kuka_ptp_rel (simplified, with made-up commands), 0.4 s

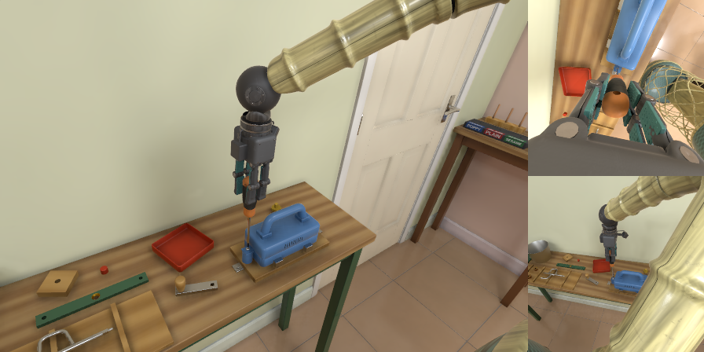R joints 149 25 29 114 -43 -55 133, 659 -154 1105, 1 2 -100, -100 -3 -1, 32. Torso joints 645. Base. Camera 191 196 1514, 65 -54 -53, -60 -80 7

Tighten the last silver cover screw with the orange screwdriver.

PTP_REL {A1 -5.69, A2 6.87, A3 9.01, A4 -0.28, A5 -8.14, A6 -7.53, A7 -38.30}
GRIP(23.1)
